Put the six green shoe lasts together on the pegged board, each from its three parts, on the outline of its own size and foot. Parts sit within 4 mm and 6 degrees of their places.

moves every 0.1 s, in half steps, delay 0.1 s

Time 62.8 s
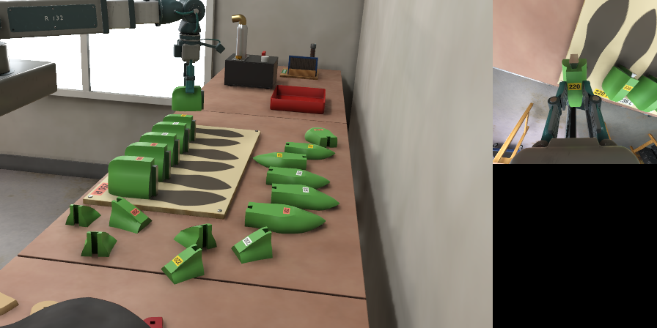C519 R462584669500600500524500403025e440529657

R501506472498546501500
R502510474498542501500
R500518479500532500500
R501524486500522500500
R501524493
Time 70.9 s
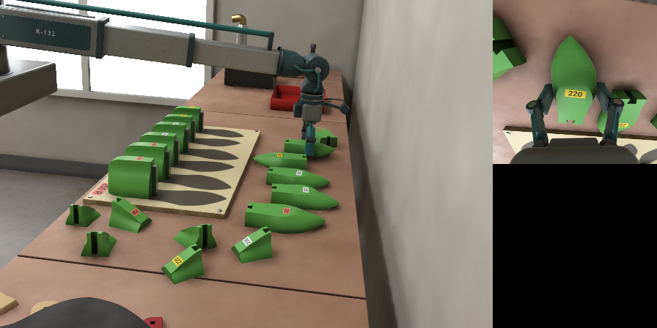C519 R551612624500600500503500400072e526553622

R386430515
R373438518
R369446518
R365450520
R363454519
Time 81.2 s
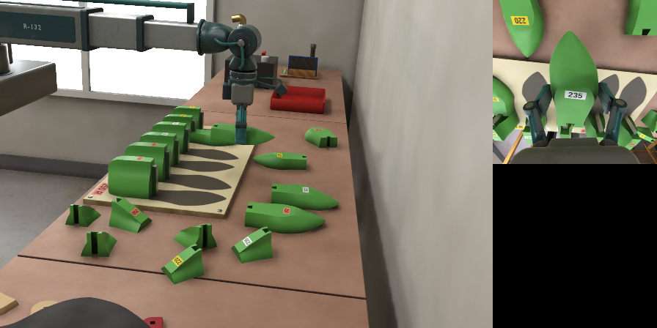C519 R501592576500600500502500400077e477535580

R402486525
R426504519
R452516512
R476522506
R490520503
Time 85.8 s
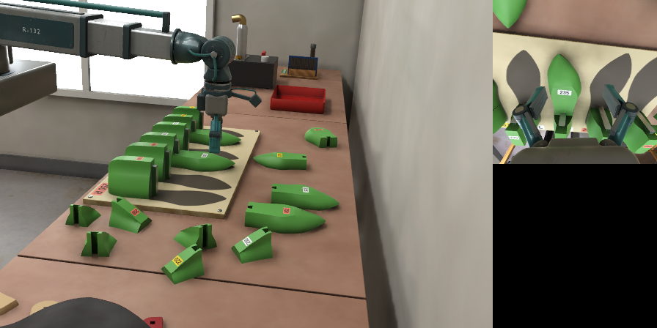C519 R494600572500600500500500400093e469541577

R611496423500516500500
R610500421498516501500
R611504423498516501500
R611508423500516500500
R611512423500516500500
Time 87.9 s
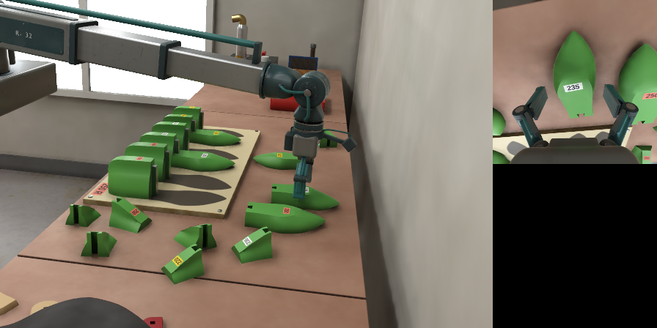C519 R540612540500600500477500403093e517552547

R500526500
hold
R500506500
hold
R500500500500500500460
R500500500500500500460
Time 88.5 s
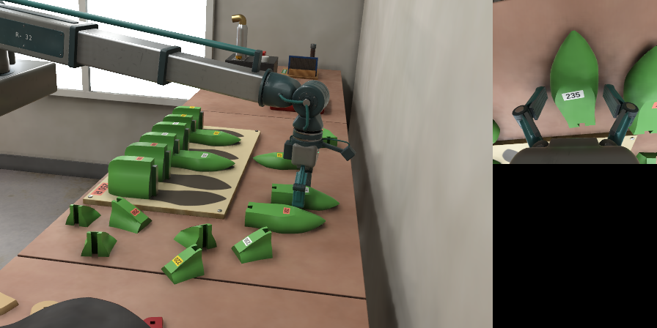C519 R540617540500600500477500403093e517557547

R500500500500500500460
hold
R500500500500500500460
R500500500500500500490
R500500500500500500490
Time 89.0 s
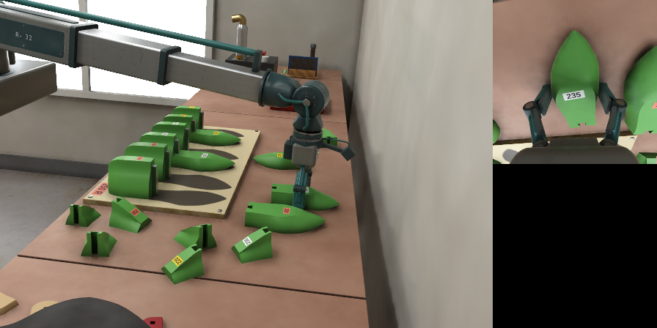C519 R540616540500600500477500403077e517557547

R500500500500500500490
R498490501
R497472504
R484452517
R463438542
R443436567500502500500
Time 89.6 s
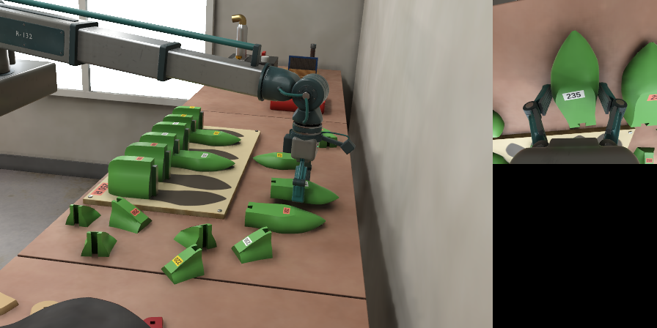C519 R539612541500600500477500403077e516554548

R428438586
R419444595500502500500
R417452599500504500500
R416458601
R414460602500504500500
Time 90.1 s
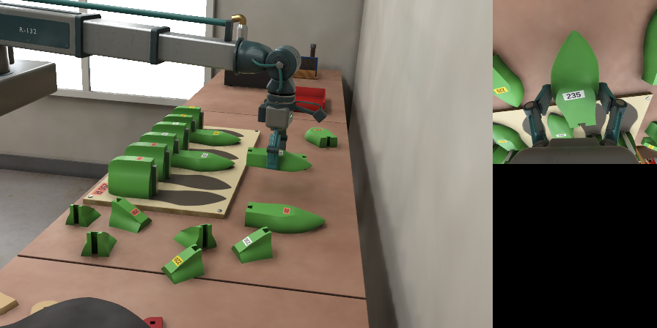C519 R524600559500600500476500403077e502543563

R414464602500504500500
R414464602
R414464602501504502500
R412466603501504502500
R412470603
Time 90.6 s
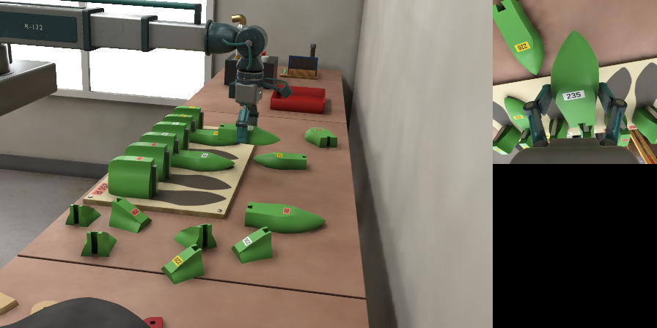C519 R504592583500600499473499404077e480535586

R412474603502504499500
R417480599
R422490591
R437502574501502502500
R456516553
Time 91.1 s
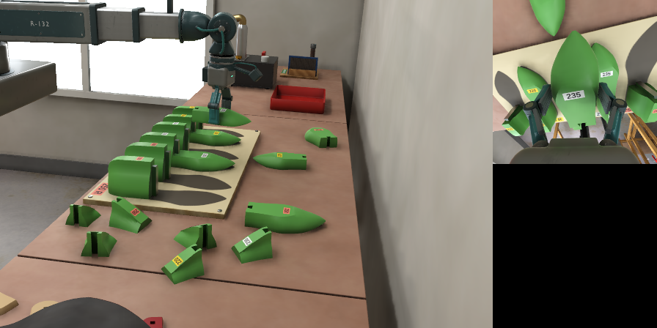C519 R489588601501600500471500404077e465532601

R475522529
R487522514
R496516505
hold
R500504500
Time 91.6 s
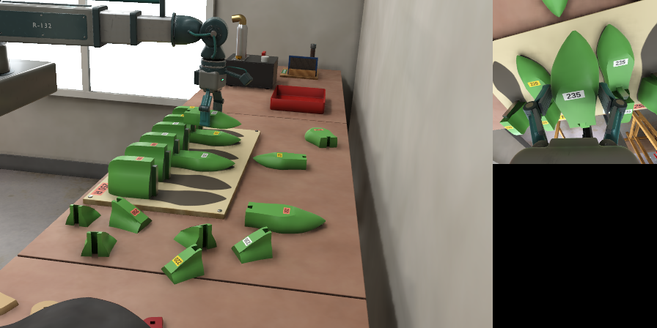C519 R484592607500600500470500405077e459535606

R500502500
hold
hold
hold
R498508501
R497516504
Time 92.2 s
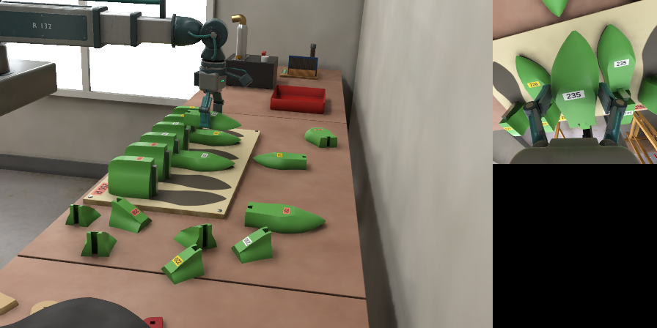C519 R484593607500600500470500405077e459536606

R497522504
R499520503
R500518500
R500518500
R500518500
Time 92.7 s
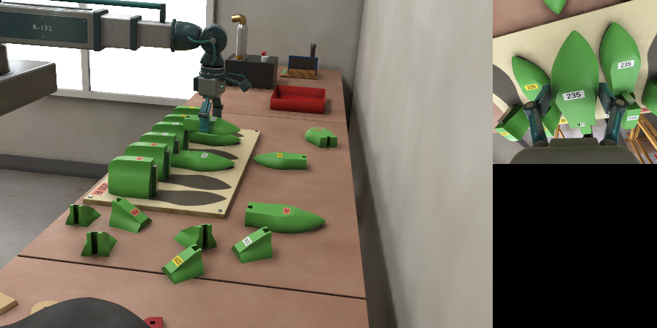C519 R484597607500600500470500405077e459539607

R500520500
R500522500
R500522500
R500516500
hold
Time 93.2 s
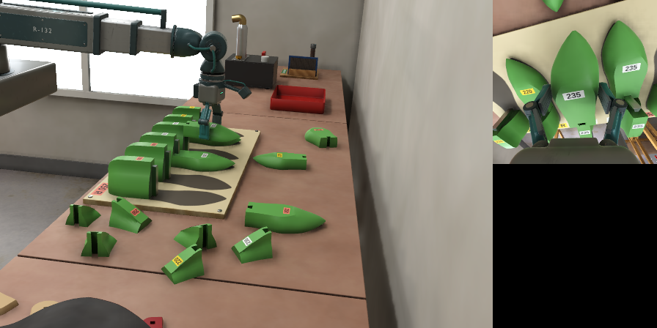C519 R484602607500600500470500405077e459543607

hold
hold
R500516500
R500534500
R500550500
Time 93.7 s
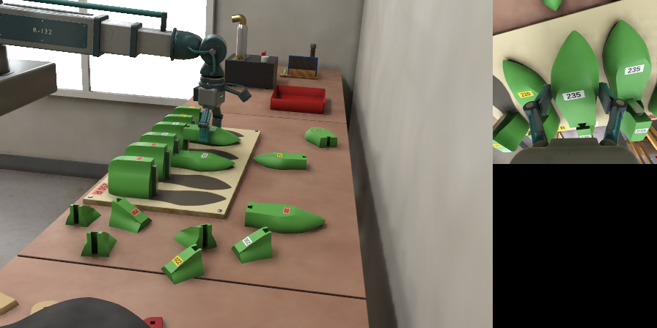C519 R484604607500600500470500405077e459544607

R500552500
R500544500
R500532500
R500518500
R500508500500500500510
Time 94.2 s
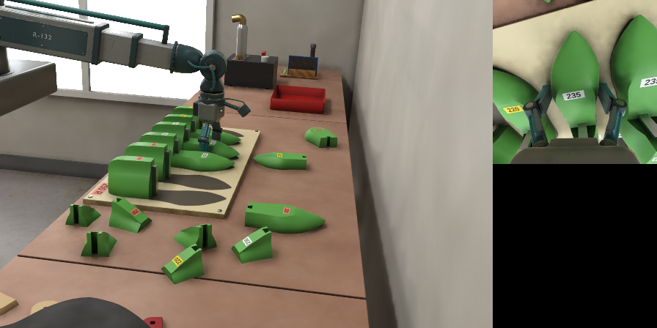C519 R484613607500600500470500405077e459553607

R500504500500500500508
hold
hold
R498496501
R500482500
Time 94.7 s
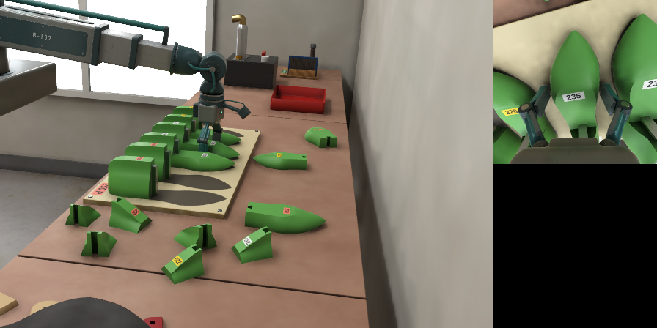C519 R484614607500600500470500405085e459554607

R499462498
R502442495
R505432484500500500511
R520438457500496500500
R534452428500494500500
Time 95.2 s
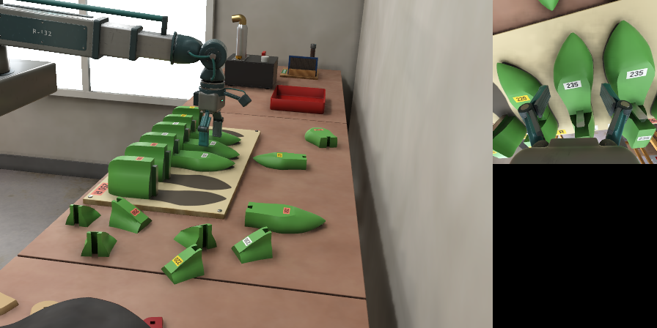C519 R484605606500600500470500405085e459547606

R547468400500492500500
R553480386500490500500
R553488379500488500500
R554494376500486500500
R554500376498486501500
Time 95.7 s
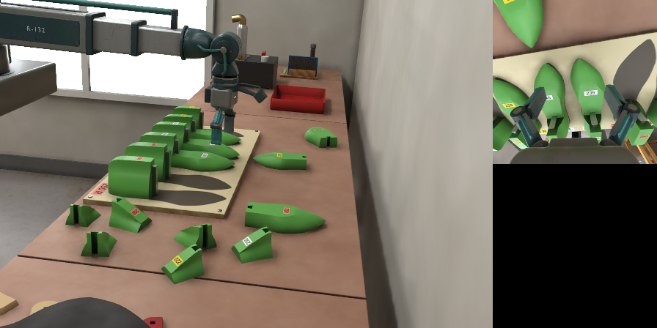C519 R494599585500600501477501403096e468541590

R556502375497486499500
R556502375497486499500
R556502375499486498500
R554502376500486500500
R554504376500486500500
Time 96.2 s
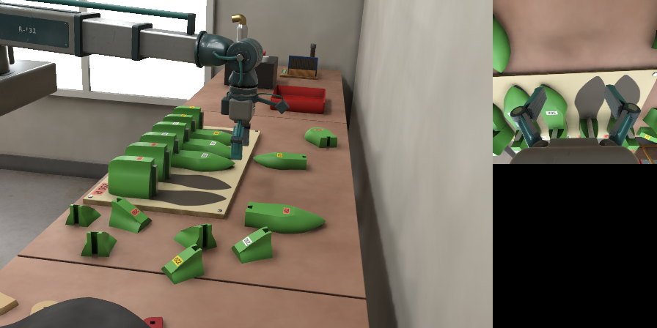C519 R507599556500600500488500401096e483541563

R555504378498486501500
R557506377497486499500
R557506377499488498500
R554510376499488498500
R553514379500488500500
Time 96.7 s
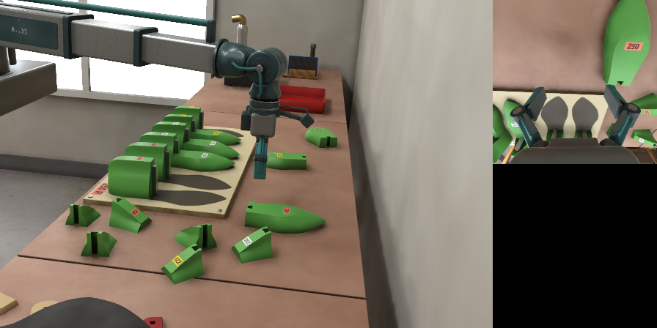C519 R518600530500600500498500400096e495542540

R552520384498488501500
R544526400
R536528422500494500500
R522528448500496500500
R514526470
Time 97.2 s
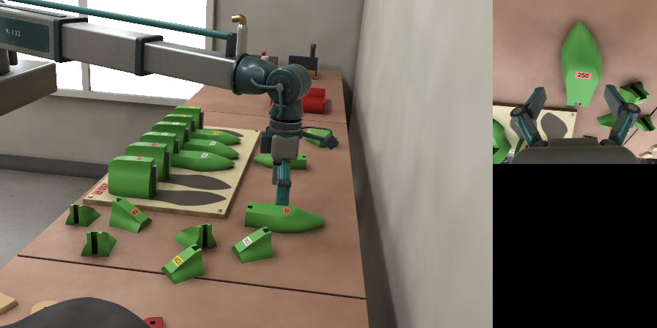C519 R527605512500600500504500400096e504546524

R507520487
R502512495
hold
R500502500
hold
hold
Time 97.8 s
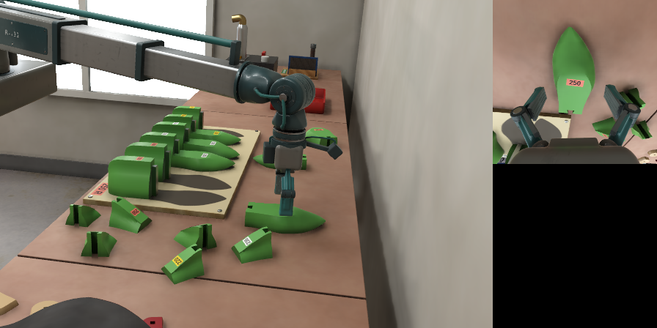C519 R528608509500600500505500400096e506549520

R500514500
R500528500
R500540500
R500542500
R500536500
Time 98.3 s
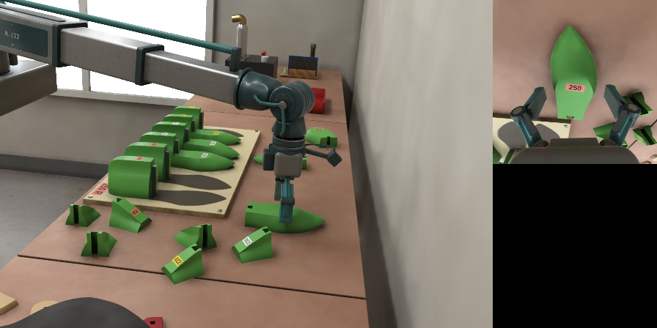C519 R528612509499600500505500400096e506552520

R500528500
R500516500
hold
hold
R500500500500498500460
R500500500500498500460
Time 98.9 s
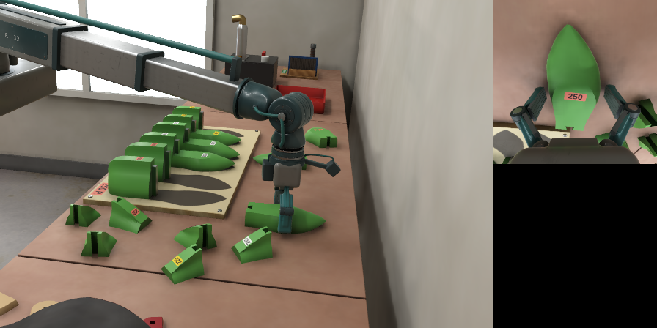C519 R528617509500600500505500400096e506557520

R500500500500500500460
R500500500500500500460
R500500500500500500460
R500500500500500500490
R500498500500500500490
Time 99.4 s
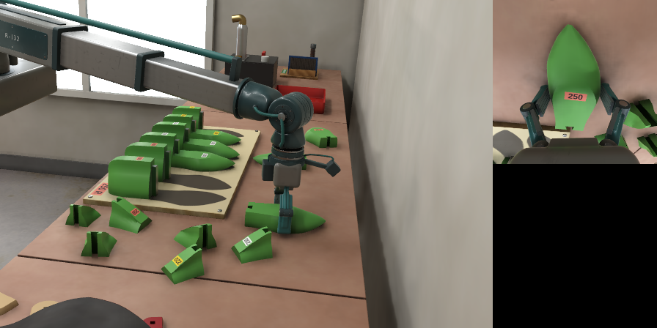C519 R528617509500600500505500400082e506557520

R498484501500500500490
R493464504
R474442511
R450428520
R425424529
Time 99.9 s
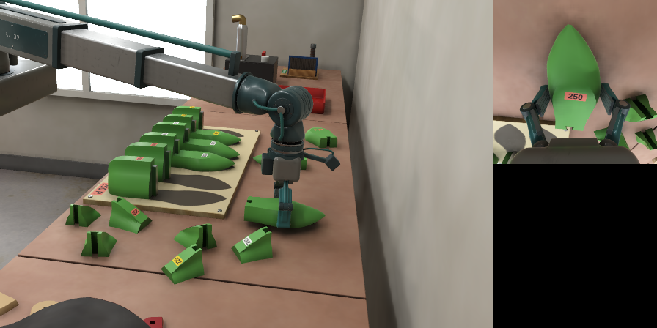C519 R527612510500600500505500400082e505553521

R408426535
R396434539500502500500
R393440541
R391444542
R391448542
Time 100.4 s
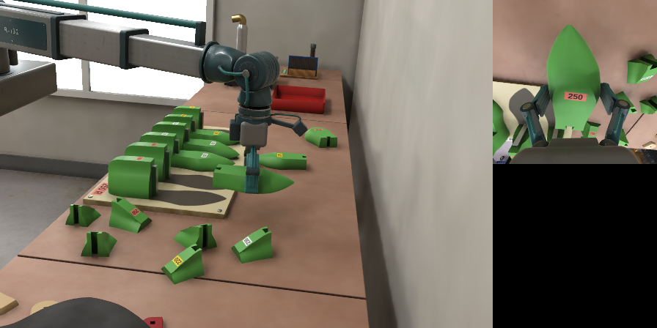C519 R506597517500600500504500400082e482538530

R389452543
R389458543
R399470540
R412482535
R434502526
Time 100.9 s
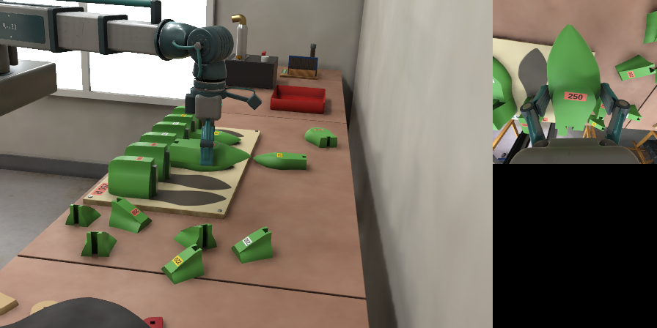C519 R486589525500600500504500400082e463532537

R457516516
R479522507
R492520502
R498512501
R500506500
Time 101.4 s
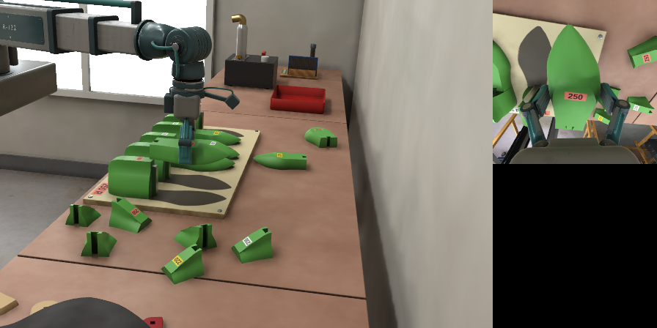C519 R476591529500600500504500400082e455535541

hold
R500500500
R500500500
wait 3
R498508501
R496516502
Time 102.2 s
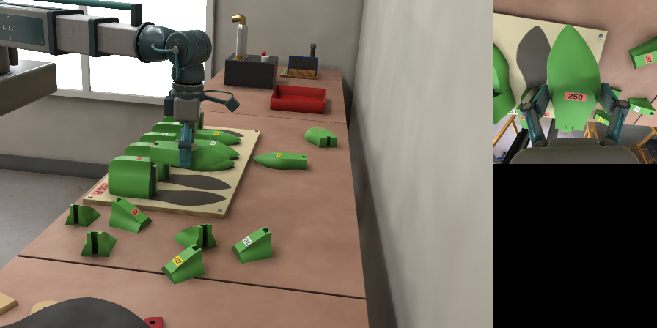C519 R477592529500600500504500400082e455535541

R496522502
R498522501
R500518500
R500516500
R500516500
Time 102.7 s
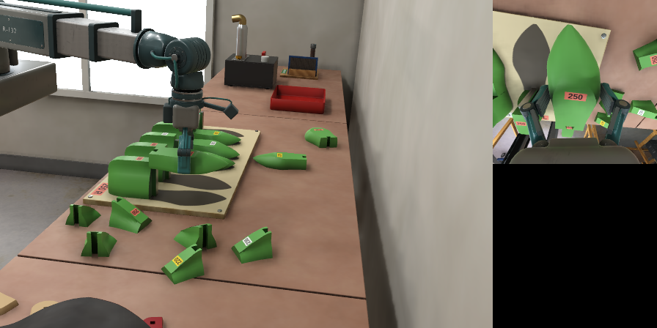C519 R476597529500600500504500400082e454539541

R500520500
R500522500
R500524500
R500516500
hold
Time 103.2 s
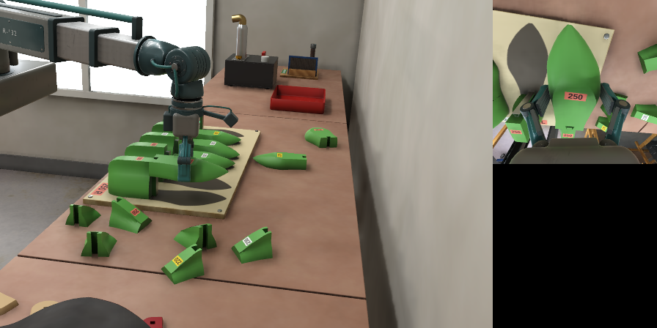C519 R476601529500600500504500400082e454543541

hold
hold
R500516500
R500536500
R501554502
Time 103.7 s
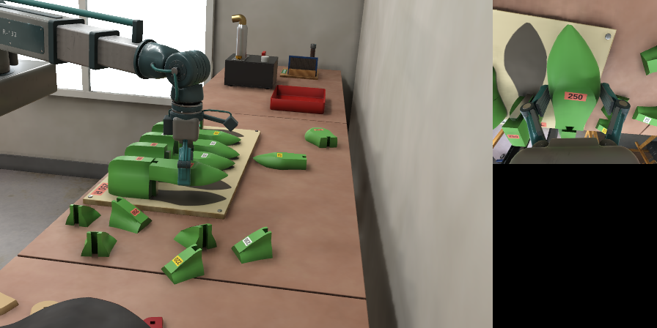C519 R476603529500600500504500400082e454544541

R499558503
R499548503500498500500
R498536501
R500520500
R500510500500500500510
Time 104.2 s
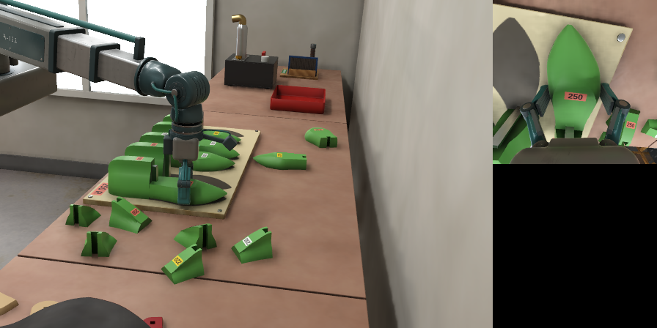C519 R476614529500600500505500400082e454554541

R500504500500500500509
hold
hold
R500496500
R500480500
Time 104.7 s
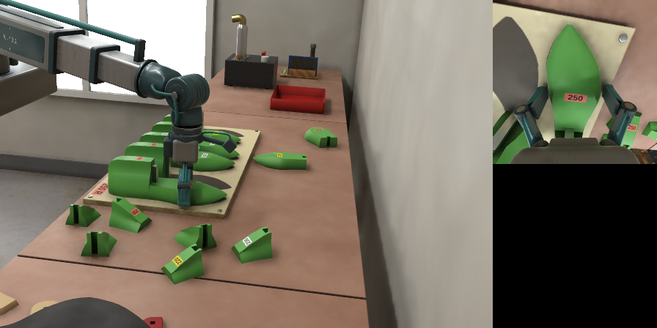C519 R476614529500600500505500400091e455554541

R500460500
R503440505
R510430515500496500505
R529436541500488500500
R547450570500480500500
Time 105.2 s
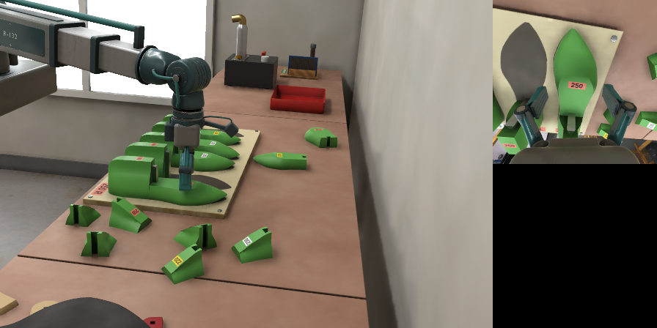C519 R478603532500600500507500400092e456545543

R563468598500472500500
R573480611500466500500
R577488615500462500500
R577494615500460500500
R578498617502460499500
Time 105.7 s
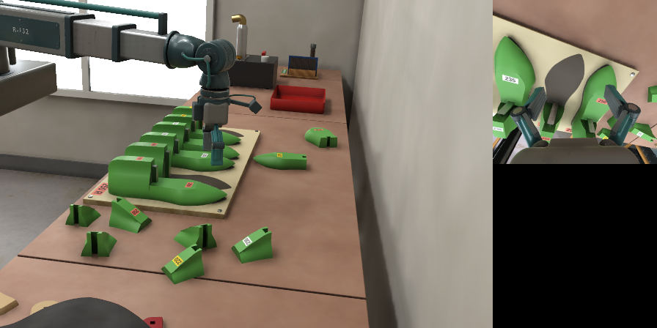C519 R491598551500600499528499404096e466541558

R578502617502458499500
R578502617502458499500
R576502618500456500500
R576502618500456500500
R576502618502454499500
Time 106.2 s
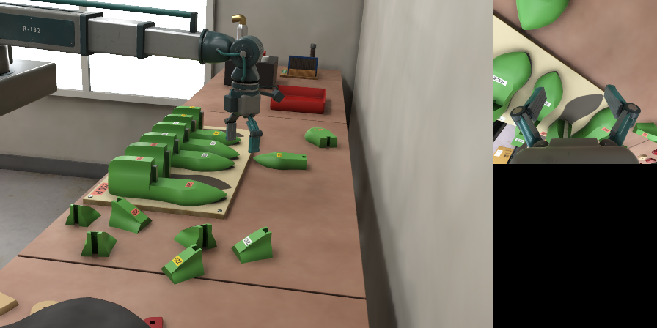C519 R508599578500600499558500419096e484541582

R578502617502454499500
R578502617502454499500
R578502617500454500500
R578502617500454500500
R577502615500454500500
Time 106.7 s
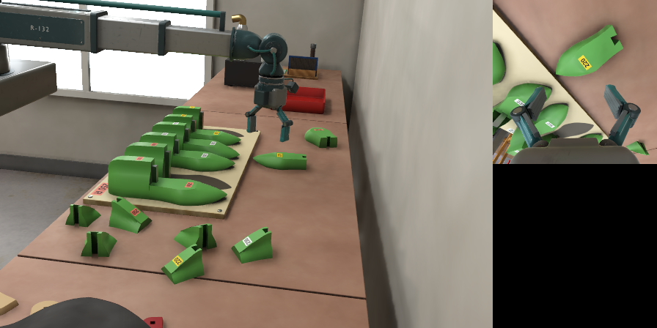C519 R523599600500600499580500440096e497541599

R577502615502454499500
R575502616502456499500
R576502618502456499500
R576504618500458500500
R578504617500458500500
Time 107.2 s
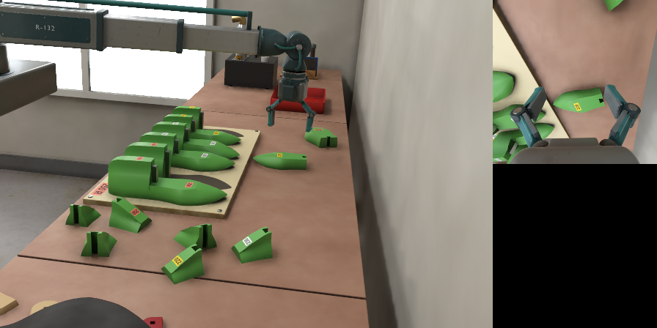C519 R541600627500600500596500472096e516542624

R578506617500460500500
R578508617502460499500
R577512615502462499500
R573518611502464499500
R563524598500470500500
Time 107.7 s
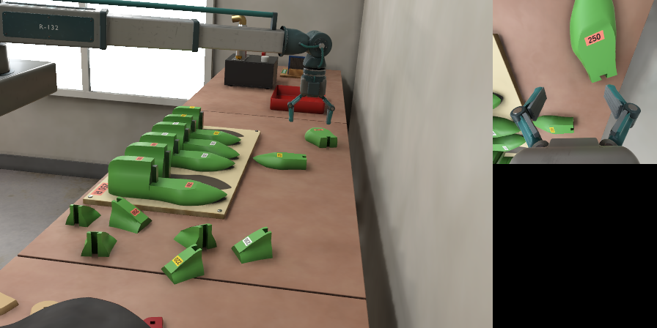C519 R555601648500600500600500497096e529543642

R550530577500478500500
R534530552500486500500
R520528528
R509520513
hold
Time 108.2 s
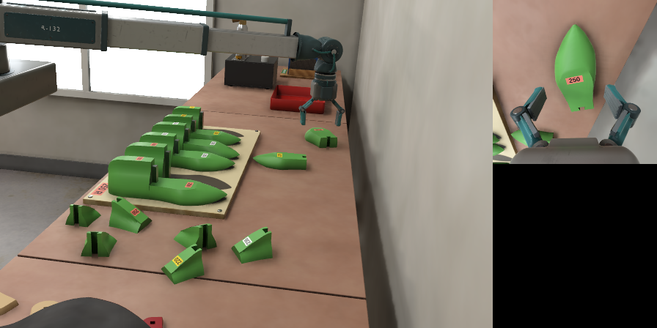C519 R564607662500600499599500510096e540549656

hold
hold
hold
R501514502500498500500
R500528504
R500540504
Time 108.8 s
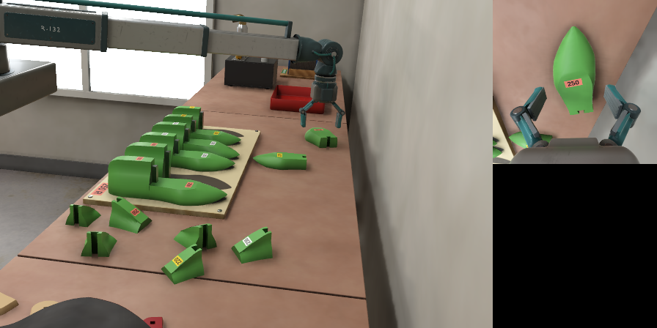C519 R564609662500600500599500511096e540550656

R501542502
R500536500
R500528500
hold
R500508500
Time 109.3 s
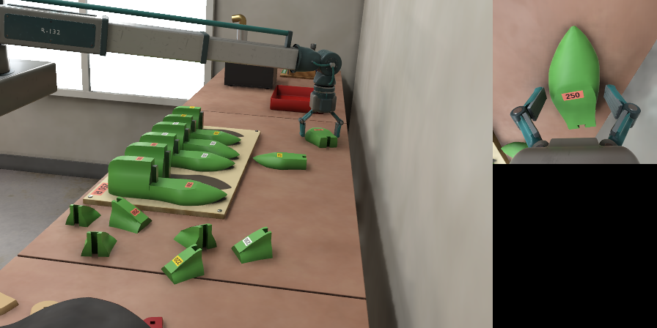C519 R564617662500600500599500511096e540557657

hold
R500500500500500500460
R500500500500500500460
R500500500500500500460
R500500500500500500460
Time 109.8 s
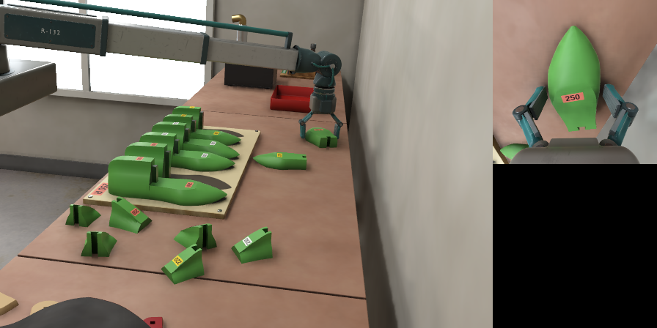C519 R564617662500600500599500511089e540557657

R500500500500500500460
R500500500500500500490
R499490498500500500490
R497472495500502500490
R483452477500508500500
